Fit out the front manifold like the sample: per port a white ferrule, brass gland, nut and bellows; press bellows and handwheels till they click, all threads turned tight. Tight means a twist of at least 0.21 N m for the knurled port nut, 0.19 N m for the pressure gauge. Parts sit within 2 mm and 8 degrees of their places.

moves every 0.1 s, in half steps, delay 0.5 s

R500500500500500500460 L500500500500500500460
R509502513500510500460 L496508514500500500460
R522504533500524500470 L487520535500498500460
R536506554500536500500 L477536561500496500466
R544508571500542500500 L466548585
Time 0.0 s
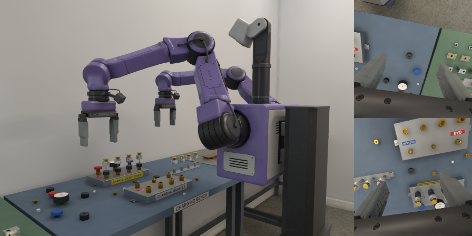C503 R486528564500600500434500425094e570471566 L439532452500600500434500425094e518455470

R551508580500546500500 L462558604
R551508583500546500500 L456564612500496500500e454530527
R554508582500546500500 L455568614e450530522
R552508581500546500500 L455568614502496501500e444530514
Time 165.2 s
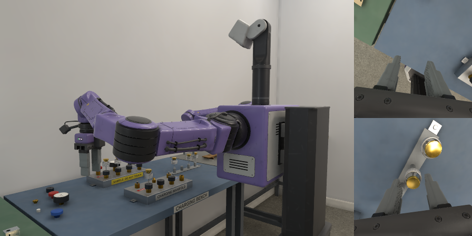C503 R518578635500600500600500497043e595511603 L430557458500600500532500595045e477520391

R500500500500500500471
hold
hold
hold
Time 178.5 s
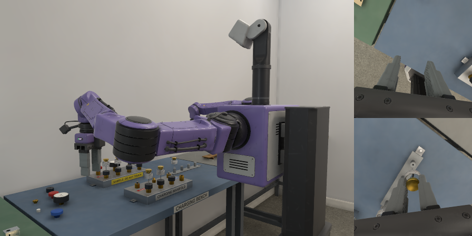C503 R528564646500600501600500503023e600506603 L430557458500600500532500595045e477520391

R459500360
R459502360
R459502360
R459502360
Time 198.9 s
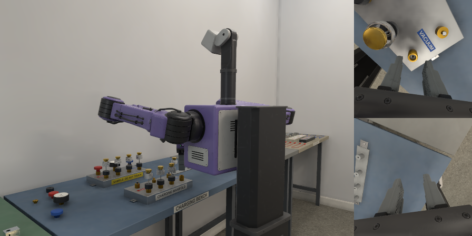C503 R568558629500600500599500484038e647518605 L505575550500600500497500600038e435505507

L363516465499488502500
L363524465499488502500
L363528462499490502500
L362528459499490502500
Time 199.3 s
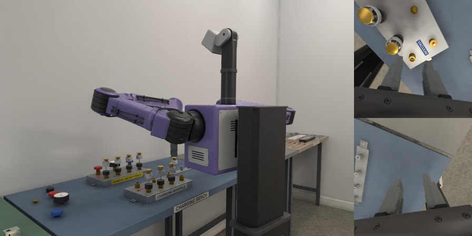C503 R569558629500600500599500484038e648518605 L494561548500600500492500600038e432499491

L363530457499490502500
L363530457499490502500
L364530456499490502500
L364528456499490502500
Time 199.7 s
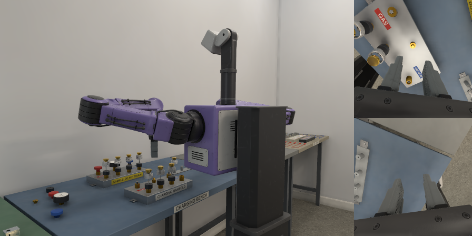C503 R568558629500600500599500484038e647518605 L471562543500600500485500599038e429507470

L367528452499488502500
L365528451499488502500
L367530448499488502500
L367530448499490502500
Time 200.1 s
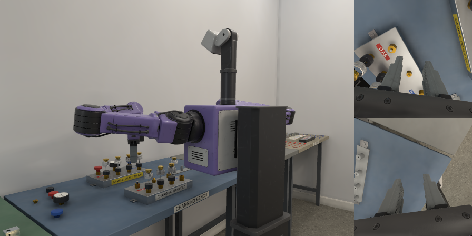C503 R568558629500600500599500484038e647518605 L449566537501600500480500598038e431514454

L368530446499490502500
L368530446499490502500
L368530443499490502500
L369528442499490502500
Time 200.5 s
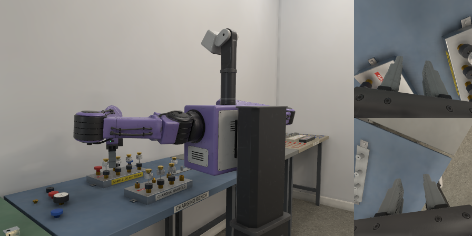C503 R568558629500600500599500484038e647518605 L427571530501600500473500596038e434518446

L370528440499488502500
L371528438499488502500
Re500498500 L372530439498488503500e483504534
L374532441498490503500
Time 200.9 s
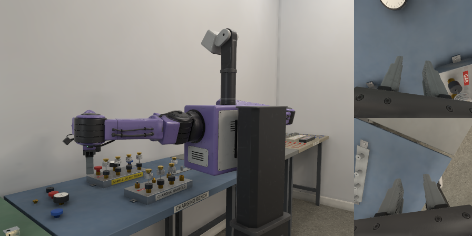C503 R568558629500600500599500484038e647518605 L405575522501600500468500595038e435520444

L387540446499490502500
L409548456501490503500
L437554469501490503500
L465552480498490503500
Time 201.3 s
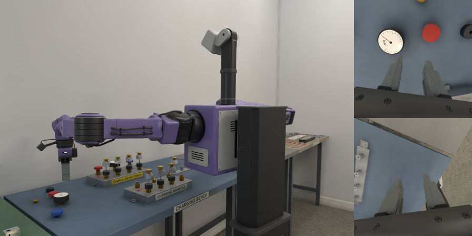C503 R568558629500600500599500484038e647518605 L383580513501600500462500592038e434519447

L483540489498492503500
hold
hold
hold
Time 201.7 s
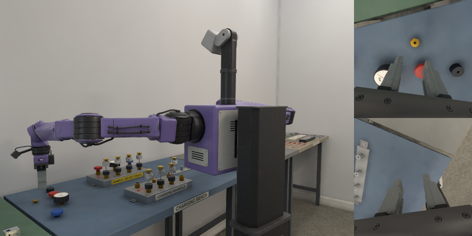C503 R568558629500600500599500484038e648518605 L364586505501600500456500590038e430520455

hold
L502514501
L503524499
L503530499
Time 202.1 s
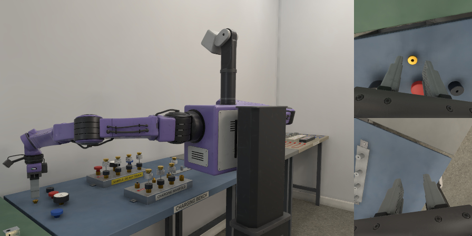C503 R568558629500600500599500484038e647518605 L360593502500600500452500588038e429522459

L503526499
L502516501
L500508500
hold
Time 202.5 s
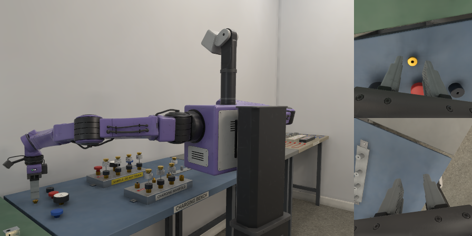C503 R568558629500600500599500484038e647518605 L360594502500600500452500588038e429522458

hold
hold
L500500500500500500462
hold
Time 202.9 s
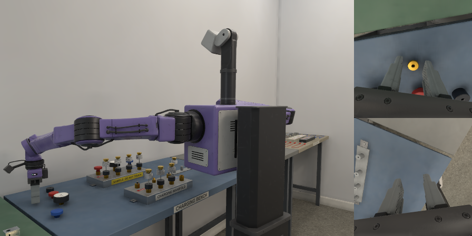C503 R568558629500600500599500484038e647518605 L360598502500600500452500588038e429523459

hold
hold
hold
hold
L503474502
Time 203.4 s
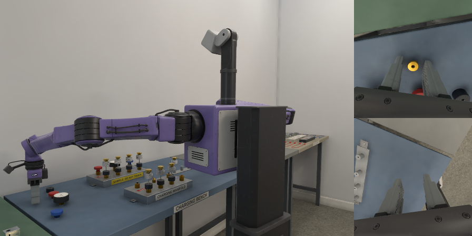C503 R568558629500600500599500484038e647518605 L360598502500600500452500588024e429523459

L511450505
L537428517
L567424529
L593432543
L611444550
L620458553
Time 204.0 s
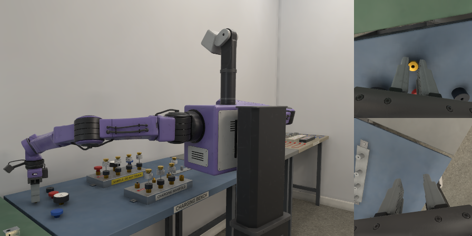C503 R568558629500600500599500484038e647518605 L360596502500600500452500588018e429523459

L624466556
L626472555
L628474556
L629476554
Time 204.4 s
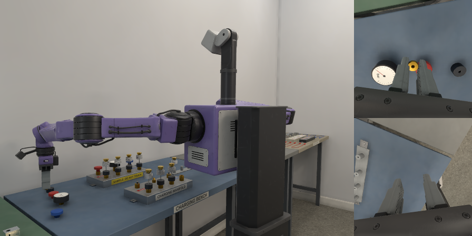C503 R568558629500600500599500484038e647518605 L371584507499600500452500588018e432520451

L630476553
L631476551
L631476551
L631476548
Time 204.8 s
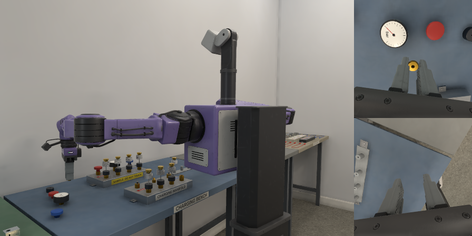C503 R568558629500600500599500484038e647518605 L391579516499600500452500588018e435520445

L631474548e484492528
L632474547
L633476545
L634476543
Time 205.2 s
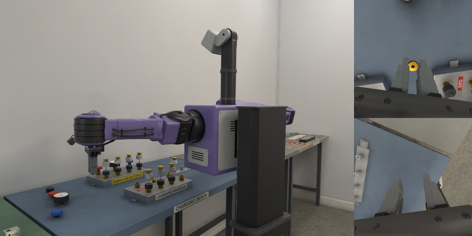C503 R568558629500600500599500484038e647518605 L413575525499600500452500588018e435520443

L635476542
L636476540e477470573
L635476537e479466584
L635476537e485458597
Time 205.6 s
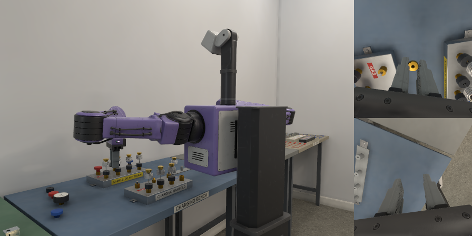C503 R568558629500600500599500484038e647518605 L437570533499600500452500588018e433517450

L635476537500500496500e492450604
L637474535e501444610
L638476534e511444619
L636488533e523446627
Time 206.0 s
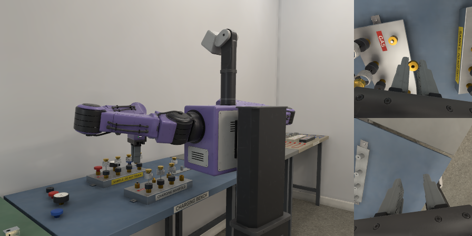C503 R568558629500600500599500484038e647518605 L457566539498600500452500588018e430513458

L633506531e532460632
L618538528e532484625
L597566522e528510611
L562584514e520534584
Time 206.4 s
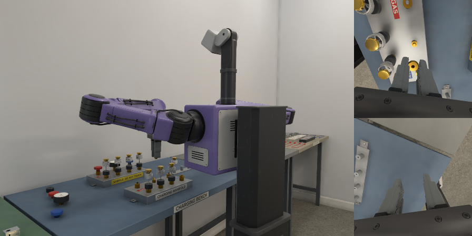C503 R568558629500600500599500484038e647517605 L479562545499600500452500588018e429505475

L533588507e508544555
L513574501e501544532
L506558499
L503534499
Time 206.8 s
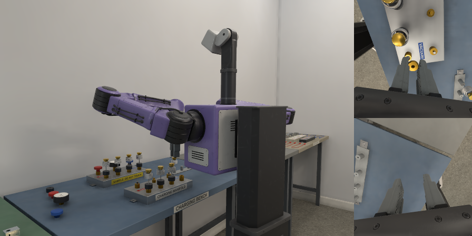C503 R569558629500600500599500484038e647517605 L500564549499600499452500588018e433498496

hold
hold
hold
hold
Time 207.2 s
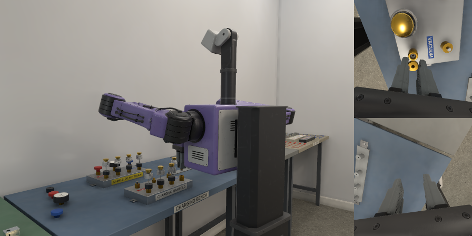C503 R568558629500600500599500484038e647517605 L505578550500600500452500588018e436503508

L498510499
L498518499
L498524499
L500522500
L500516500
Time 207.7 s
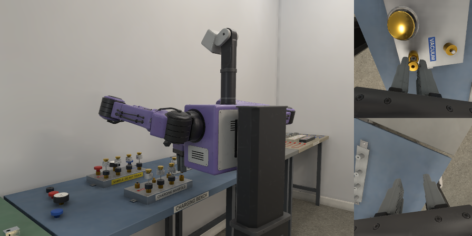C503 R568558629500600500599500484038e648517605 L506581550500600500452500588018e435506509

hold
hold
hold
L500500500500500500532
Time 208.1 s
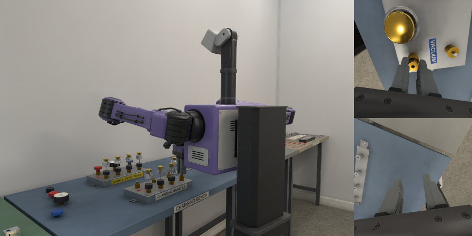C503 R568558629500600500599500484038e648517605 L505584550500600500452500588018e435507509

hold
hold
hold
hold
hold
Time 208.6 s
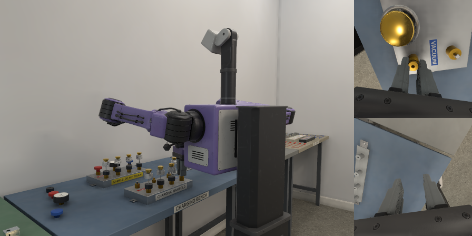C503 R568558629500600500599500484038e648517605 L505585550500600500452500588018e435508510

L498494499
L498472499
L500444500e501468487
L498408499e503450476
L492386497e506442466
L463388495e493448436
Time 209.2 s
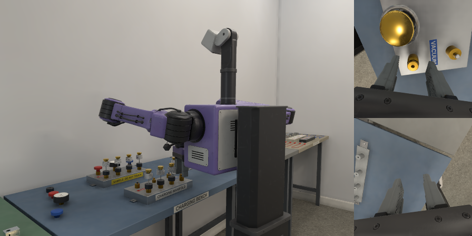C503 R568558629500600500599500484038e648517605 L505585550500600500452500588050e435508510

L430406491e482468410
L394442487e470502391
L370474483e469530382
L359502483e472546385
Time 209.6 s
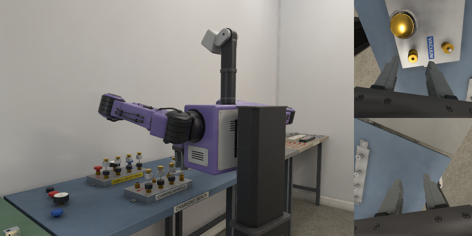C503 R568558629500600500599500484038e648517605 L505575550500600500452500588050e435504508

L354516482e480552390
L357526482e488552400
L357530482e496550410
L355534481e501546420
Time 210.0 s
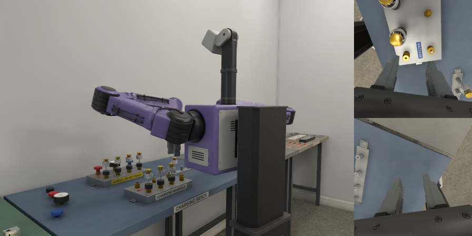C503 R569558629500600500599500484038e648517605 L494560549500600500452500588050e433498494

L355534481e505540429
L355534481e506536442
L355534481
L355534481
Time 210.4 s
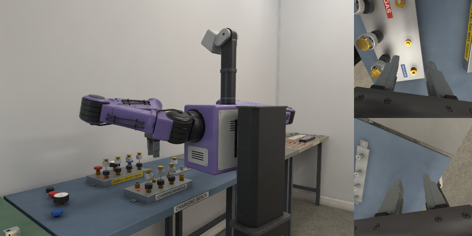C503 R568558629500600500599500484038e648517605 L470562547501600500452500588050e428506476

L355534481
L355532481501498503500
L357534479
L357534479
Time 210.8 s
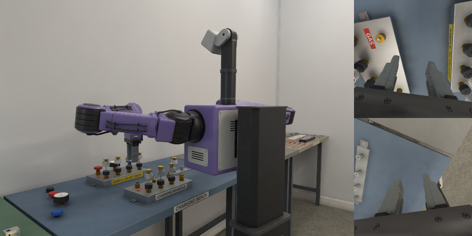C503 R568558629500600500599500484038e648518605 L447568545501600500452501588050e429513463

L355534481
L357534482e492512528
L357534482e490512538
L355534481e489514547
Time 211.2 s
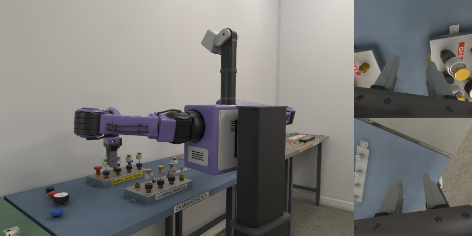C503 R568558629500600500599500484038e648517605 L423573542501600500452500588050e429516459

L355532481e488512559
L358532480e489516569
L363534481e491520584
L378536483e497522593
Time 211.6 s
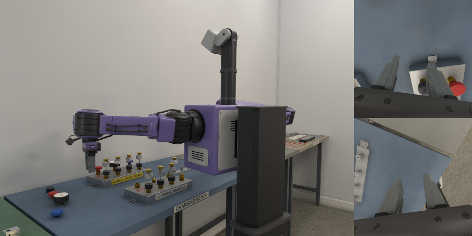C503 R568558629500600500599500484038e648518605 L399578540501600500451500587050e429517461

L397538486e503528599
L428538490
L458538492
L480528494498500503500
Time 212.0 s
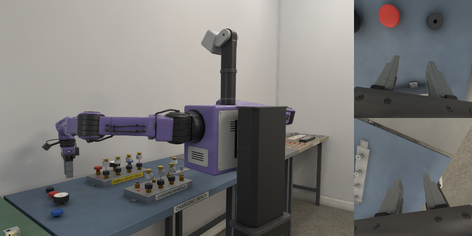C503 R568557629500600500599500484038e647518605 L376583537502600500451500587050e427520470

hold
L497506498
hold
hold
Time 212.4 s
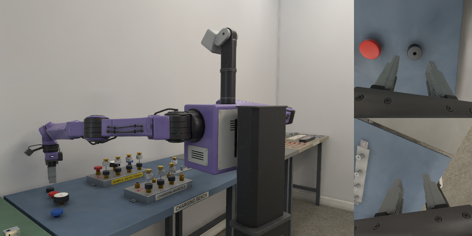C503 R568558629500600500599500484038e648517605 L360589536501600501451500587050e427524486

hold
L500518500
L501534498
L501542498
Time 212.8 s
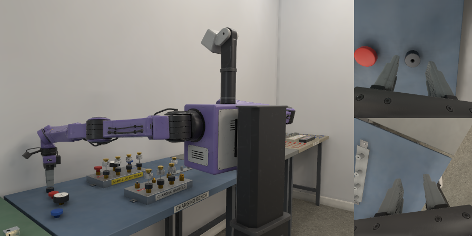C503 R568558629500600500599500484038e648517605 L358592535500600500451500587050e428526490

L501536498
L500524500
hold
hold
hold
